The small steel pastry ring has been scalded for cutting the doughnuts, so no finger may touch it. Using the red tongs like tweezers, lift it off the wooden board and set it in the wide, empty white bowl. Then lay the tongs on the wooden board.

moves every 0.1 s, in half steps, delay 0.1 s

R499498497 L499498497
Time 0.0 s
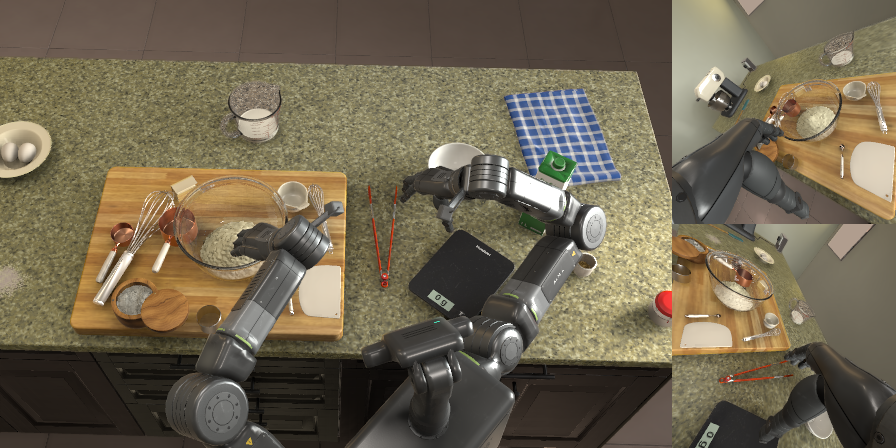C556 R552813473500600500425500567096t515488623i521606624m504606625r487607622l472604602e629815466 L474803436500600500575500433096t515512623i521394624m504394625r487393622l472396602e457761347

hold
Ri501500500r500489501l500498501
Ri502500500m501500500r500458494l502476507
Rm502500500r502436467l506446496
Rm502500500r503447447l507438468
Ri501500500r502475452l504461454
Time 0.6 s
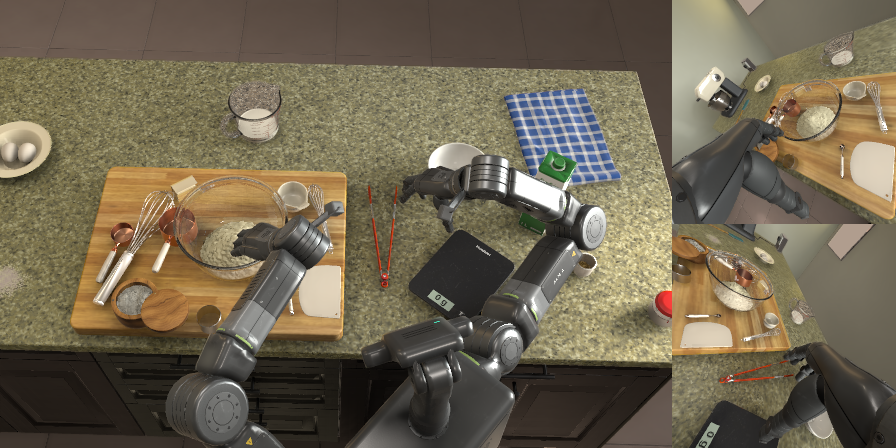C556 R552813473500600500425500567096t515488623i523605624m505606625r488565615l474579609e629815466 L474802436500600500574500433096t515512623i521394624m504394625r487393622l472396602e457761347

Rl501487464
Rl501500485
Ri500498501r500500498l501500494
R496504500500498500500t500506501i500491501m500494500l501500496 L493500492
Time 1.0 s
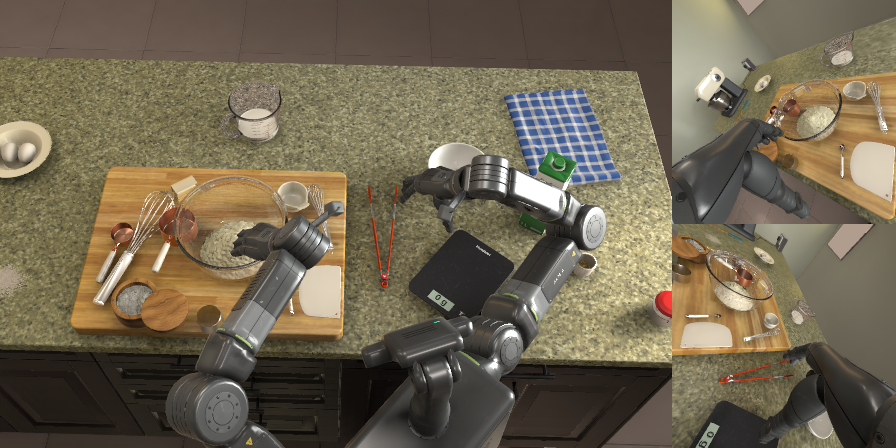C556 R552813473500600500425500567096t515488623i524605624m506606625r490540567l478539564e629815466 L474802436500600500574500433096t515512623i521394624m504394625r487393622l472396602e457761347

R492510503503494499500t500511501i500486501m500488500 L483498483
R484526506503484499500t500511501i500488500m500488500 L466498464
R473544510505474498500t500512500i500490499m500488500 L448496445
R467558513506468496500t500513500i500489500m500488500 L432496428
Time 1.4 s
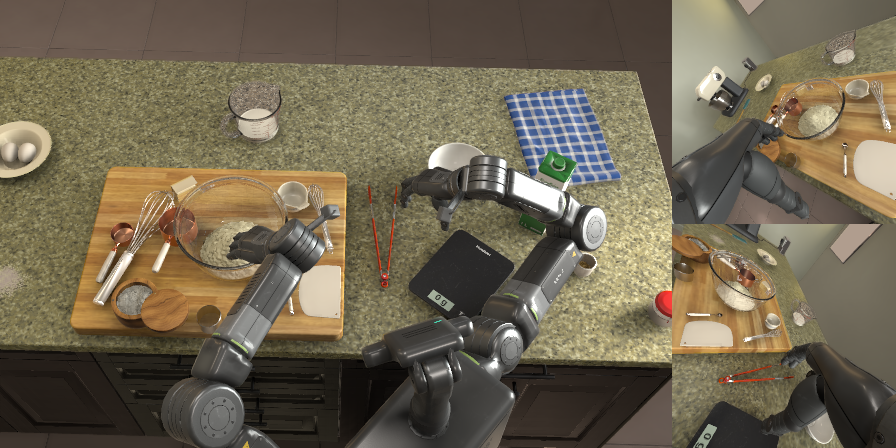C556 R551815474500600501422499563082t515497624i524592626m506596625r490540567l479539560e630816466 L471802433500600500574500433096t515512623i521394624m504394625r487393622l472396602e455762344

R464564516508464497500t500513500i500488500m500488500 L424496418
R463570518508460497500t500513500i500488500m500488500 L419496413e457522407
R463570518507460499500t500510500i500495500m500490500 L421496414e464524408
R465570519507460499500t500503500i500496500m500495500 L419496413e468530408
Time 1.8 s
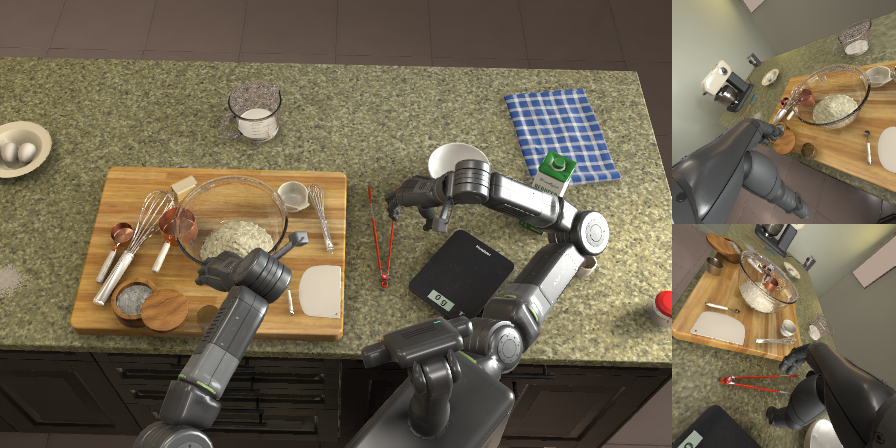C556 R544828477502600506410499543053t515512624i523579625m506582625r490540567l479539560e632820464 L457802418500600500575500433096t515512623i521394624m504394625r487393622l472396602e446766328

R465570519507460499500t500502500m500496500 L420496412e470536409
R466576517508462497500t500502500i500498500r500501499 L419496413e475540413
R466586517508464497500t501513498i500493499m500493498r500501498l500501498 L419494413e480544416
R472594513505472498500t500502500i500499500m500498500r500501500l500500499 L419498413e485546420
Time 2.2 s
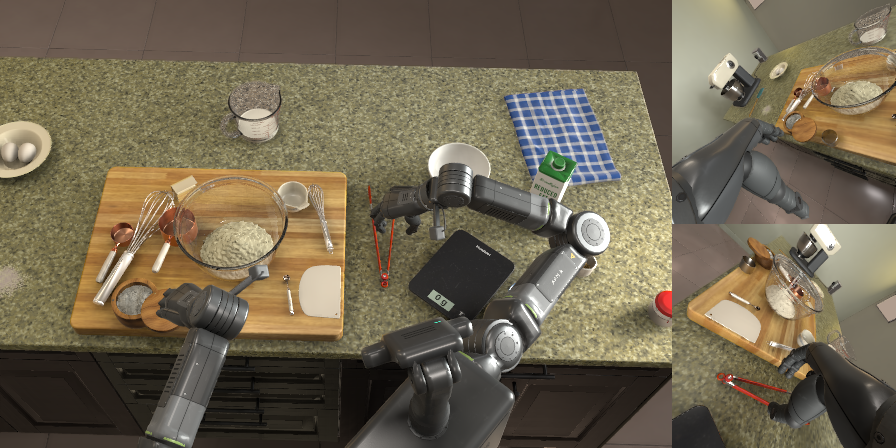C556 R537843481501599511401499516043t515517624i523575625m506575625r490540566l479539560e632822464 L441801401500600500575500433096t515512623i521394624m504394625r487393622l472396602e440772309

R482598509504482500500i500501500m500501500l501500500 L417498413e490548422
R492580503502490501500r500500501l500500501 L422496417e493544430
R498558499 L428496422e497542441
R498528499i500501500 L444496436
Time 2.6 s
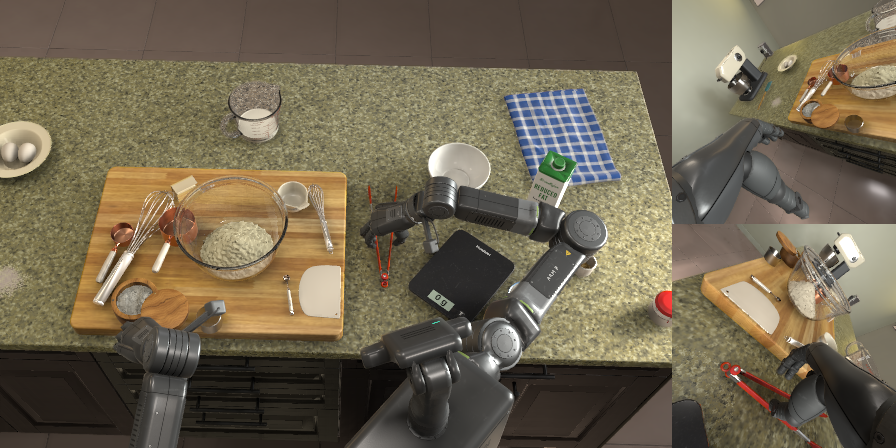C556 R533861483501599514400500502039t515520624i523574625m506574625r490541566l479539559e632823464 L425801384500600500575500433096t515512623i521394624m504394625r487393622l472396602e437782294

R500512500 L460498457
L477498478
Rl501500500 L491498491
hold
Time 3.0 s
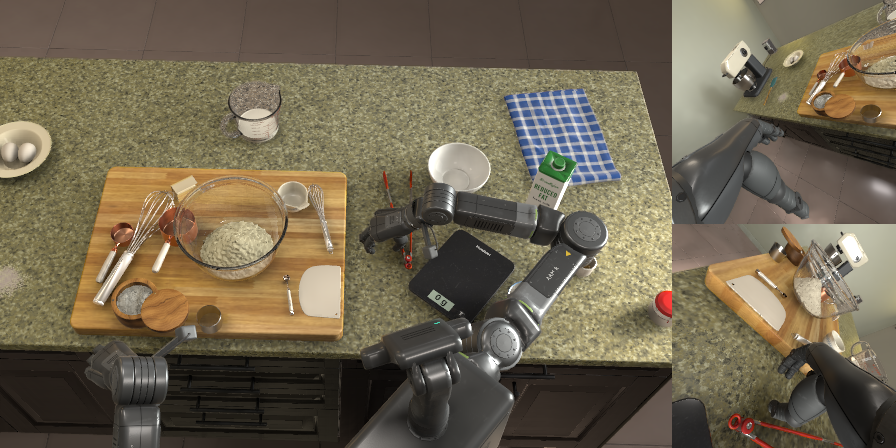C556 R533865483500599514400500501041t515519624i524575625m506575625r490541566l478539560e633824463 L417801374500600500575500433096t515512623i521394624m504394625r487393622l472396602e437787287

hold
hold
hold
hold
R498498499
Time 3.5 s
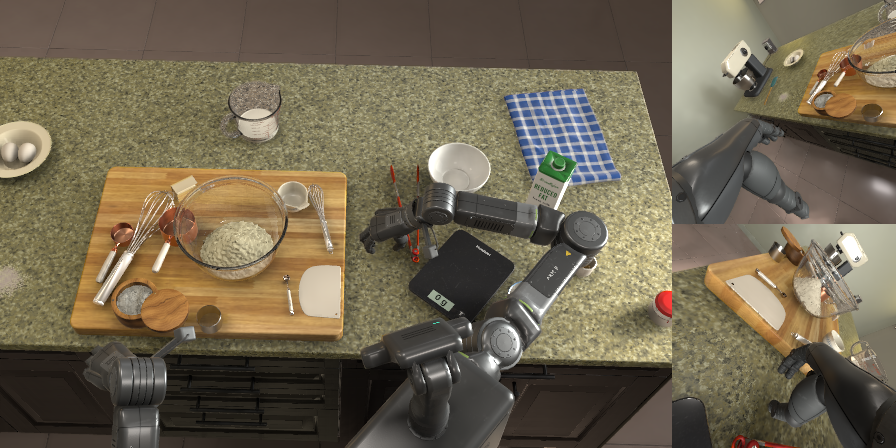C556 R533865483500599514400500501041t515519624i524575625m506575625r490541566l479539560e633824463 L417800374500600500575500433096t515512623i521394624m504394625r487393622l472396602e437787287

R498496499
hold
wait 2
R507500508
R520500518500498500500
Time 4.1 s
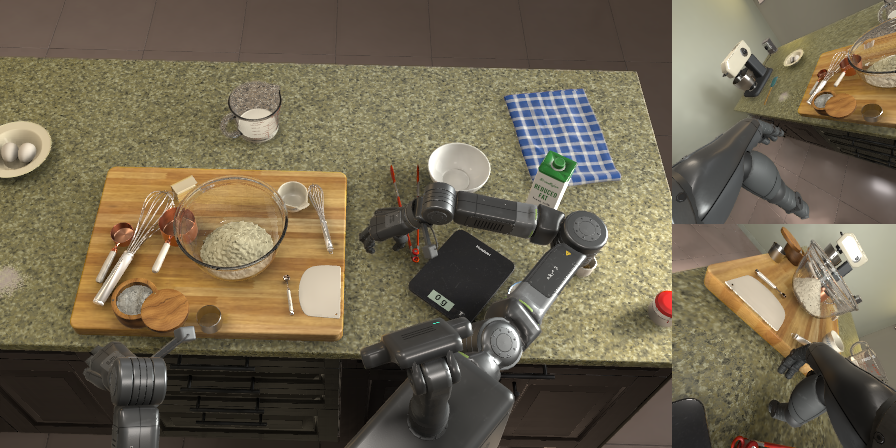C556 R533865483500599514400500501041t515519624i524575625m506575625r490541566l479539560e633824463 L417800374500600500575500433096t515512623i521394624m504394625r487393622l472396602e437787287

R540502537500496500500
R557502553500494500500
R566502562500494500500
R566500562500494500500e520520476
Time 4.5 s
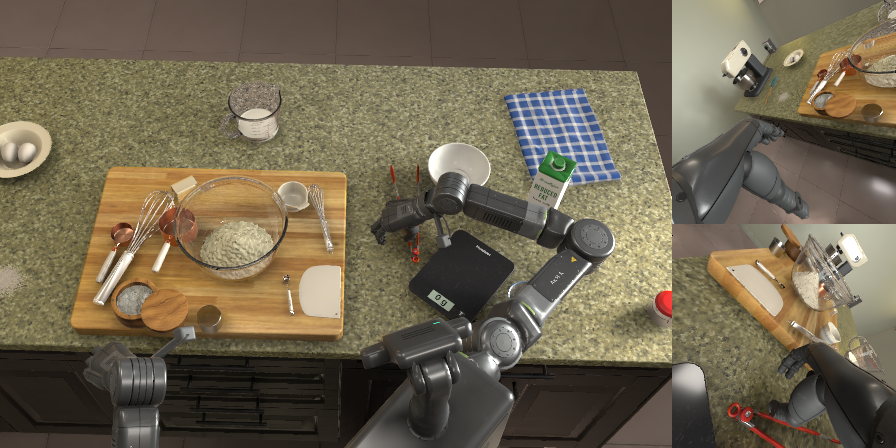C556 R542865492500599514400500498041t515519624i524575625m506575625r490541566l479539560e636826460 L417801374500600500575500433096t515512623i521394624m504394625r487393622l472396602e437787287

R550500548501494498500
R531500532
R514500513
R505500504500500500500
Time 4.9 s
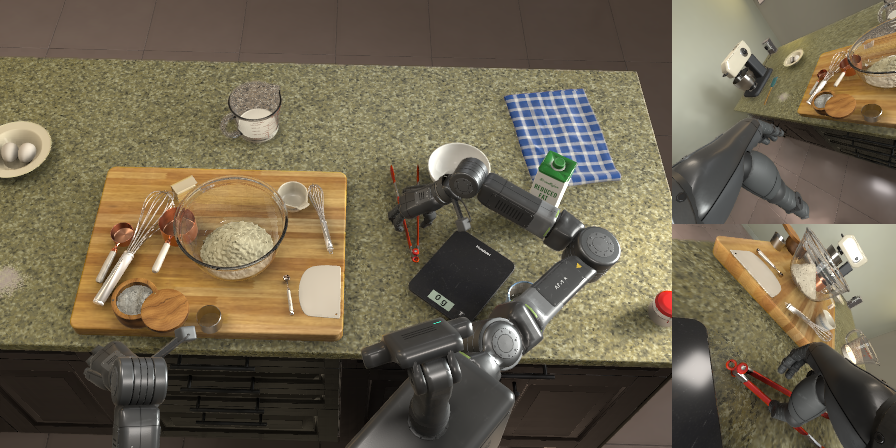C556 R551866500499599514400500495041t515519624i524575625m506575625r490541566l479539560e639829457 L417800374500600500575500433096t515512623i521394624m504394625r487393622l472396602e437787287

hold
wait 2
R498500499
R498504499
R498508499
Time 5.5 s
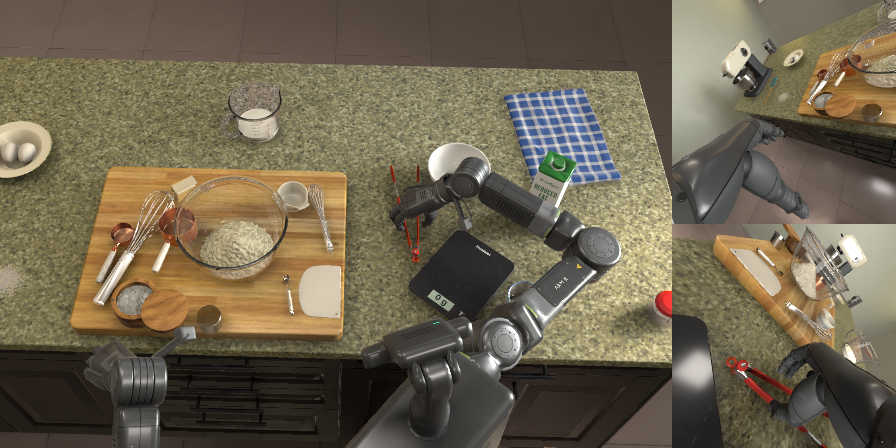C556 R551866501499599514400500495041t515519624i524575625m506575625r490541566l479539560e639829457 L417800374500600500575500433096t515512623i521394624m504394625r487393622l472396602e437787287

R498510499
R498510499
R498510499
R498510499
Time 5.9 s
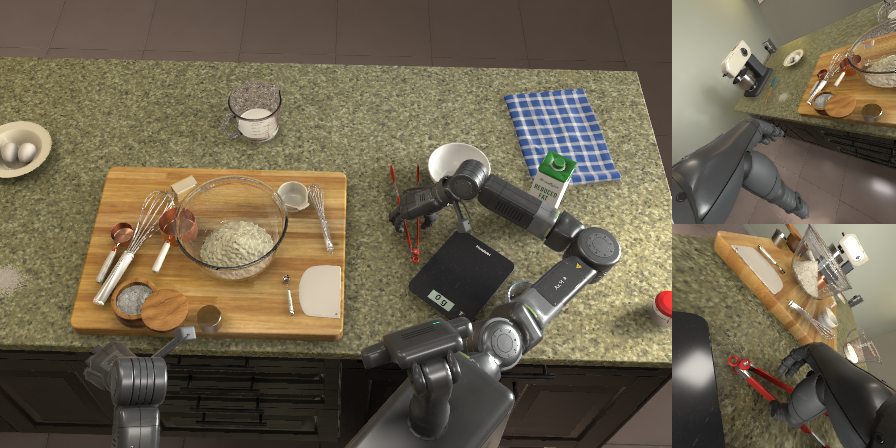C556 R551868501499599514400500495041t515519624i524575625m506575625r490541566l479539560e639829456 L417800374500600500575500433096t515512623i521394624m504394625r487393622l472396602e437787287

R498510499
R498510499
R498510499
R500510500
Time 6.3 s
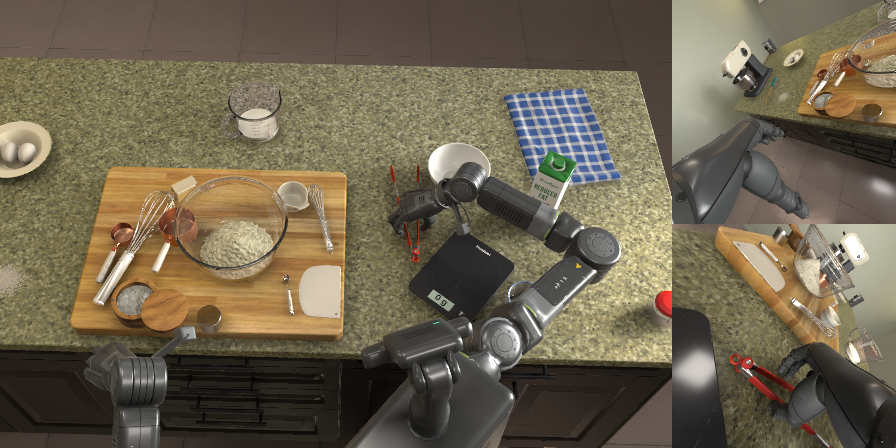C556 R551870501499599514400500495041t515519624i524575625m506575625r490541566l479539560e639829456 L417800374500600500575500433096t515512623i521394624m504394625r487393622l472396602e437787287

R501508498
R500508500
R498506499
R498506499
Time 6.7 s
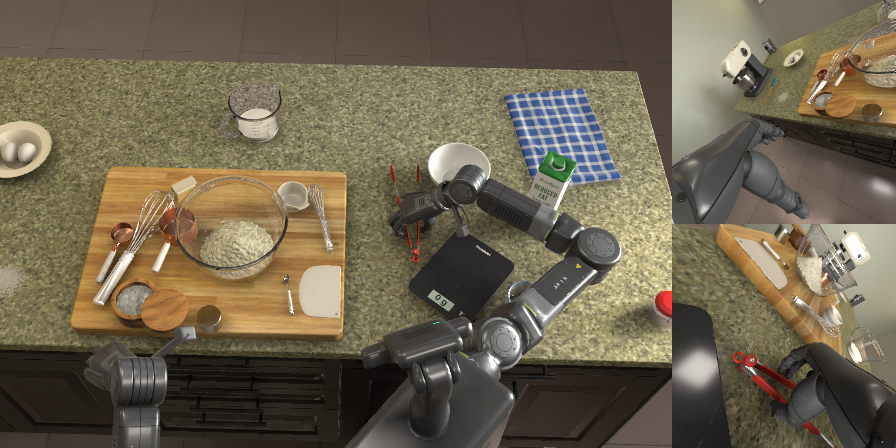C556 R551873501499599514400500495041t515519624i524575625m506575625r490541566l479539560e640829456 L417800374500600500575500433096t515512623i521394624m504394625r487393622l472396602e437787287

R498504499
R498504499
R498504499
R498504499
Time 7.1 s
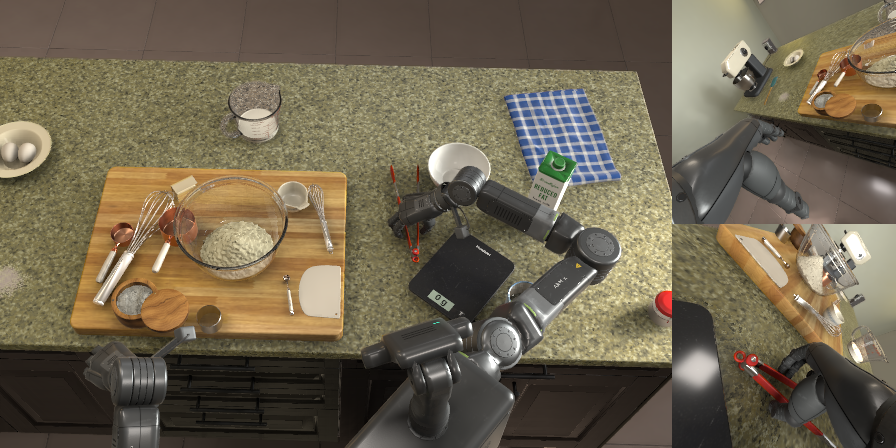C556 R551874501499599514400500495041t515519624i524575625m506575625r490541566l479539560e640829456 L417800374500600500575500433096t515512623i521394624m504394625r487393622l472396602e437787287

R500504500
R500506500
R498498499
R500498500
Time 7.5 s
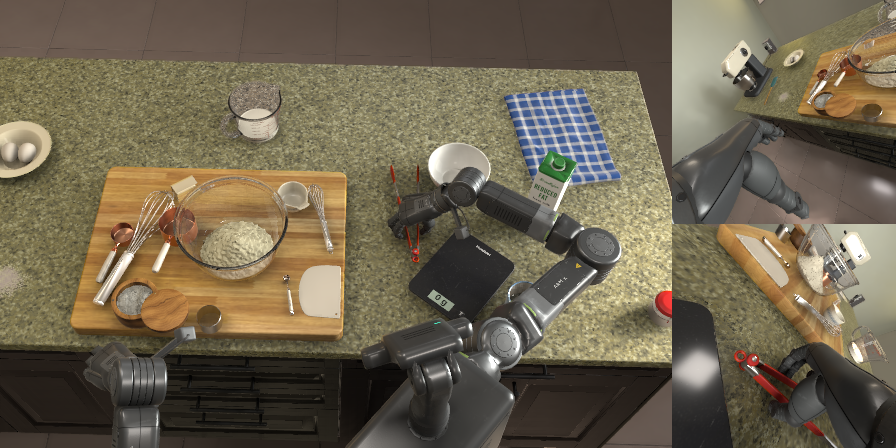C556 R551874501499599514400499495041t515519624i523574625m506575625r490541566l479539560e640829456 L417800374500600500575500433096t515512623i521394624m504394625r487393622l472396602e437787287

hold
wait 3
R500496500t500503500i500498500m500498500
R498494499t500505500i500496500m500495500
R498494499i500496500
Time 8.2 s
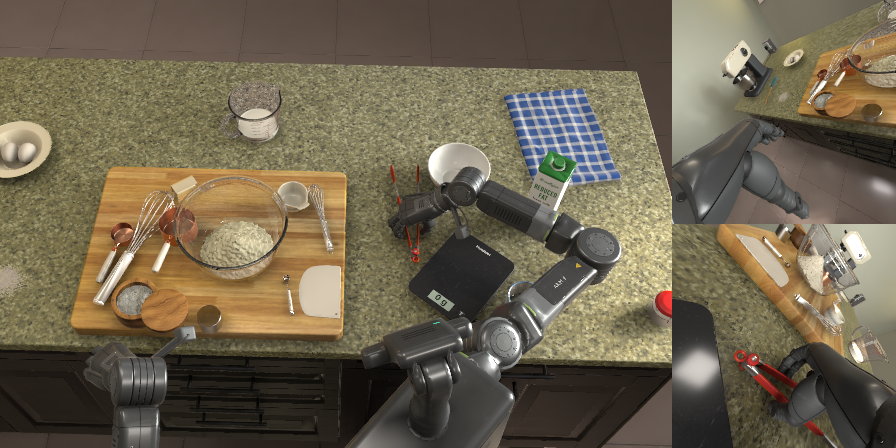C556 R551874501499599514400500495040t515519624i524575625m506575625r490541566l479539560e640829456 L417800374500600500575500433096t515512623i521394624m504394625r487393622l472396602e437787287

Rt500504500i500496500m500495500
Rt500504500i500496500m500495500
Rt500499500i500496500m501500500
Ri500496500m500501500
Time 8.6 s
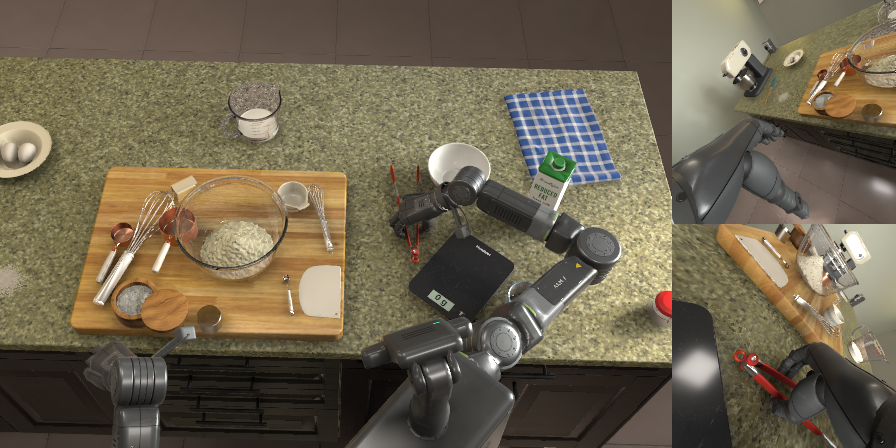C556 R551873501499599514400500495031t515524625i524570625m506570625r490541566l479539560e640829456 L417800374500600500575500433096t515512623i521394624m504394625r487393622l472396602e437787287

Ri500496500
Ri500495500
Rt500505499i500499499m500498499r500500499
Rt500508499m500497499r500500497l500500498
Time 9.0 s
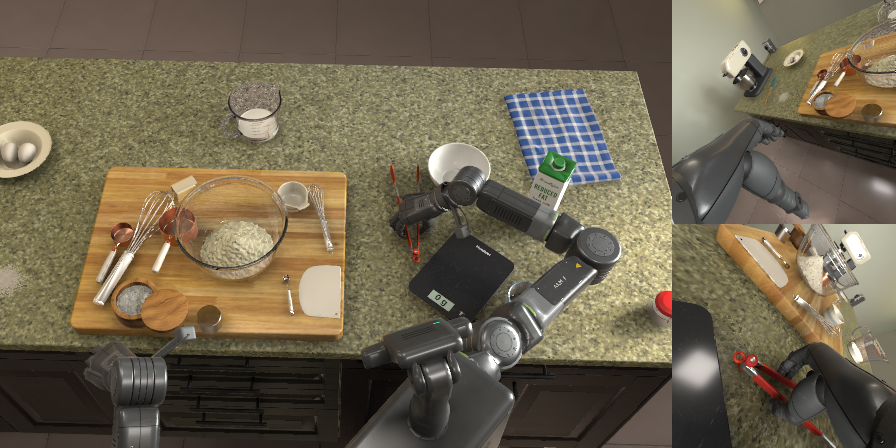C556 R551873501499599514400500495031t515522625i524566625m506570625r490541566l479539560e640829456 L417800374500600500575500433096t515512623i521394624m504394625r487393622l472396602e437787287

Rt500507499
Ri500498500r500500497l500500497
Rt500503500r500500497
Rl500501498
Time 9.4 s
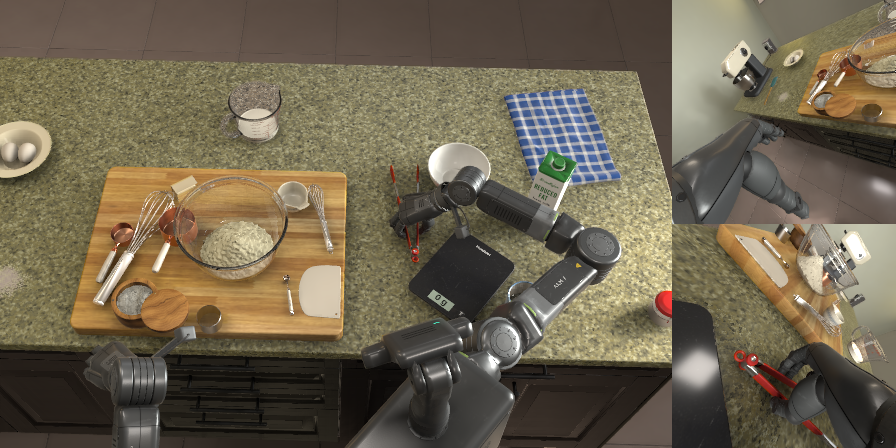C556 R551873501499599514400500495029t515524624i524567625m506569625r490540563l479539557e640829456 L417800374500600500575500433096t515512623i521394624m504394625r487393622l472396602e437787287

Rr500501498
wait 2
R497488496496500500500
R495476491491502500500t500505499l501500499
R488452483482506500500t501506499i499497500m500497500
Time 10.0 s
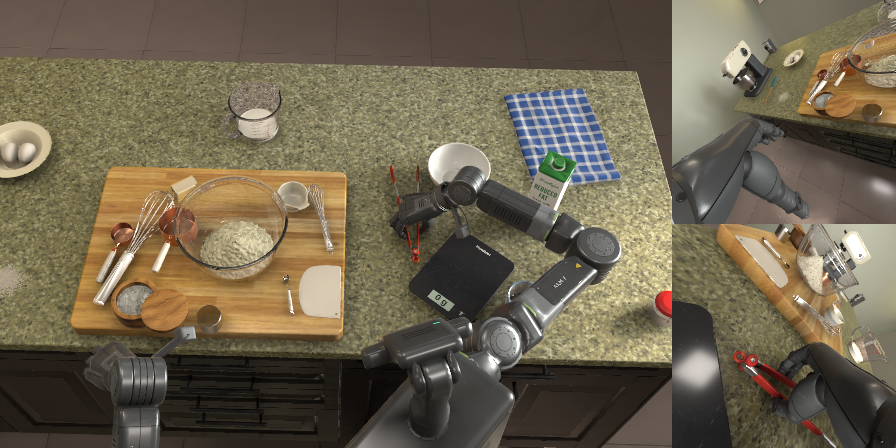C556 R551873500499599513400500495029t515523625i524567625m506569625r490541561l478540555e640829456 L417800374500600500575500433096t515512623i521394624m504394625r487393622l472396602e437787287

R484436477473508501500
R479420475467510500500i499496499m500496499r500500499
R475416473464512501500
R473418472463514503500t500506499
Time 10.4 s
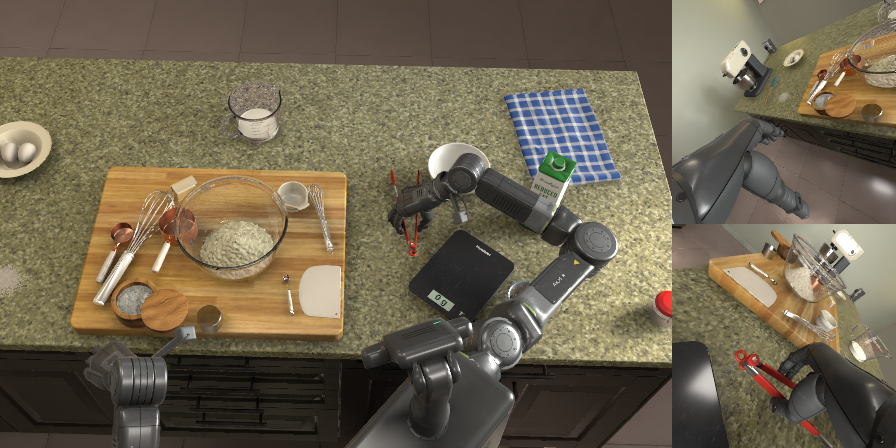C556 R548862496499600497400499500029t515524625i523566626m506569626r490541560l479540555e637826459 L417800374500600500575500433096t515512623i521394624m504394625r487393622l472396602e437787287

R473424472463514503500
R474428475463514505500
R473432478463514505500
R474440481463516507500
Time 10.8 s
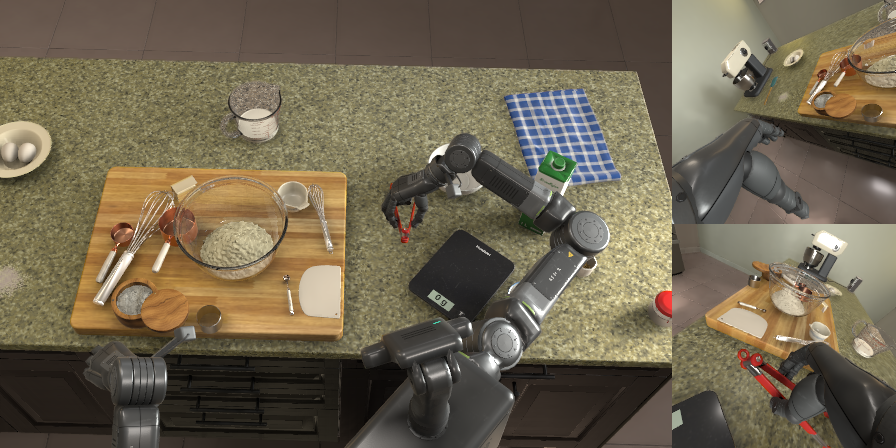C556 R543846490496596472401498510028t515524625i523566625m506568625r490541560l479540554e632823464 L417800374500600500575500433096t515512623i521394624m504394625r487393622l472396602e437787287

R475444484463516507500
R477450487465516508500
R479454488465516508500
R481462489466516511500
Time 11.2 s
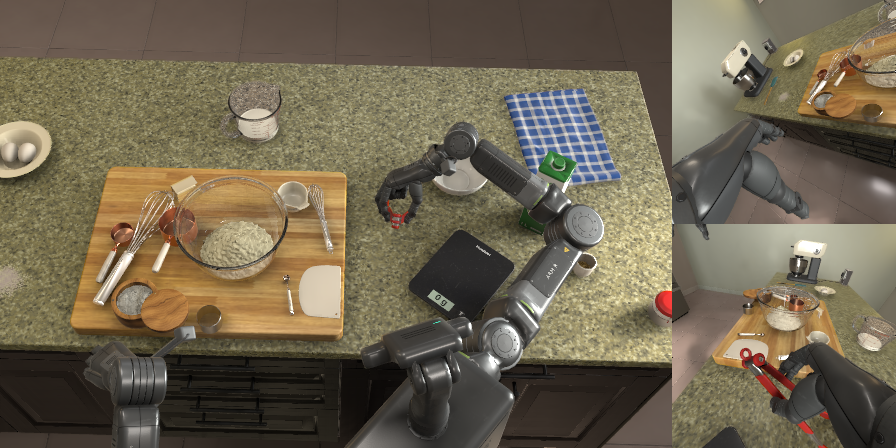C556 R538835486487586450402498521028t515524625i523566625m506568625r490541560l479540554e629820466 L417801374500600500575500433096t515512623i521394624m504394625r487393622l472396602e437787287

R483468490464516512500
R486476491465514513500
R489480495465514513500
R490480493465514513500
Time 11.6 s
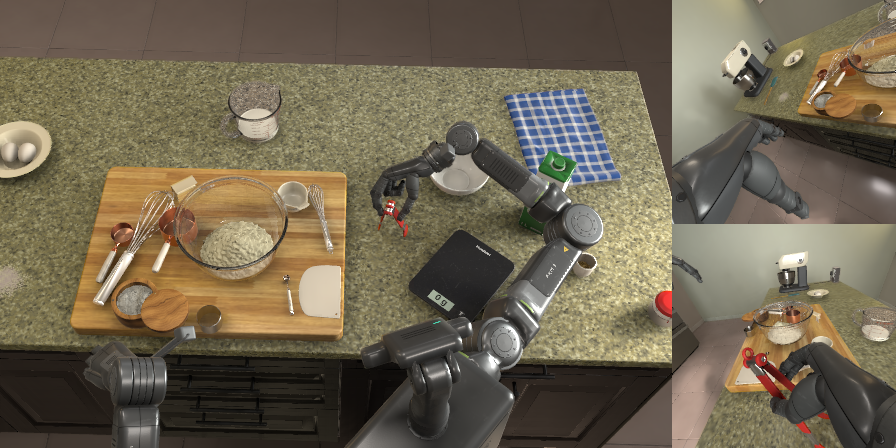C556 R534828483475570433405497532028t515524625i523566625m506568625r490541560l479540554e629820466 L417801374500600500575500433096t515512623i521394624m504394625r487393622l472396602e437787287

R491476491465514513500
R491464487466514515500
R490450484469516514500
R479428475473512511500
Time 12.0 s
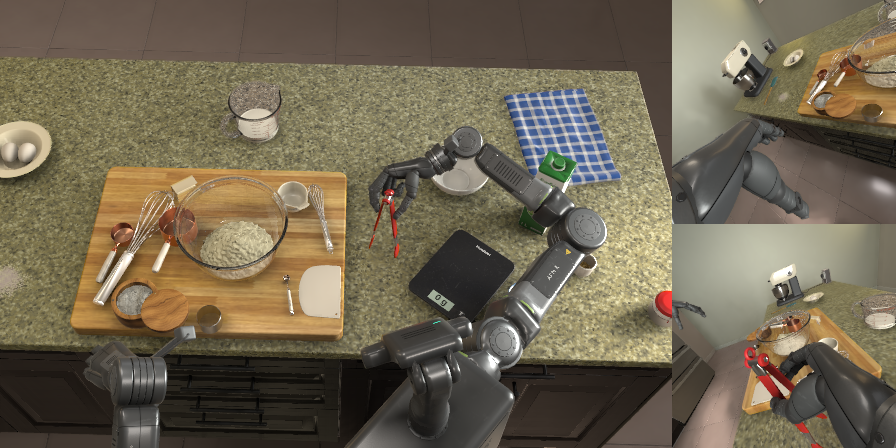C556 R532823481463550422409497542028t515524625i523566625m506568625r490541560l479540554e632822464 L417801374500600500575500433096t515512623i521394624m504394625r487393622l472396602e437787287

R466412464480506506500
R445416452488502503500
R426430446493498501500
R412454443e452462533
